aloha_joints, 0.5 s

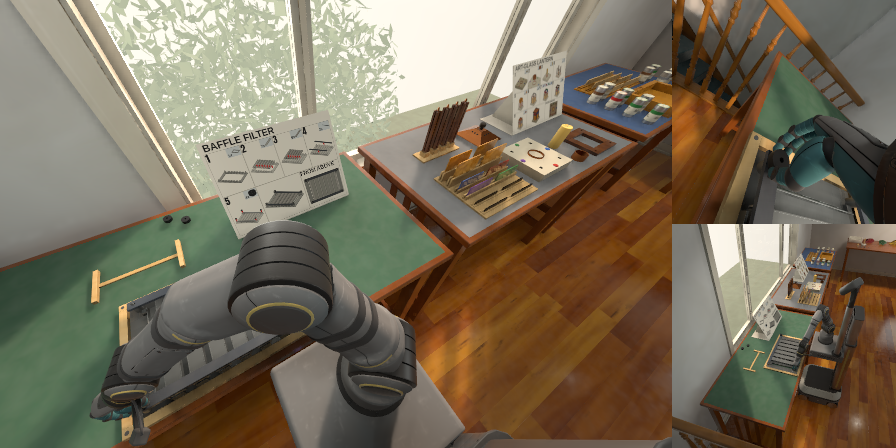R joints -50 21 16 115 -8 8 0, 243 433 50, 0 -1 -100, 33 94 -1, 18, tips 10 24 104, 21 53 105, 5 56 105. Torso joints 482. Base. Camera 6 120 651, 56 -33 -76, -51 -86 0
[-0.872, 0.374, 0.274, 2.002, -0.144, 0.143, -0.001, 0.22, 0.010, 0.024, 0.104, 0.021, 0.053, 0.105, 0.005, 0.056, 0.105, 0.482, 0.000, 0.000, 0.000]

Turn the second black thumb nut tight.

[-1.480, 0.365, -0.315, 2.015, -0.325, 0.160, 0.572, 0.02, 0.020, 0.057, 0.087, 0.017, 0.037, 0.099, 0.005, 0.038, 0.097, 0.482, 0.000, 0.000, 0.000]
